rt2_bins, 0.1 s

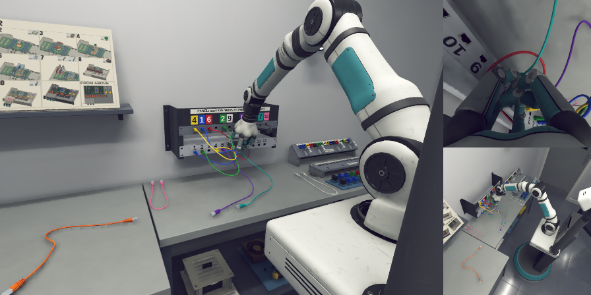R 726 -46 1016, 30 4 -95, -16 99 -1, 6, tips 0 0 140, -14 4 115, 7 12 141, -7 19 142, 20 7 90. Base. Camera -144 447 1308, 87 -40 -27, -41 -91 2

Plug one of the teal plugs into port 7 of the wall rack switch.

0 128 128 129 128 128 125 255 128 128 128 128 128 128 128 128 128 128 128 128 128 128 128 128 128 128
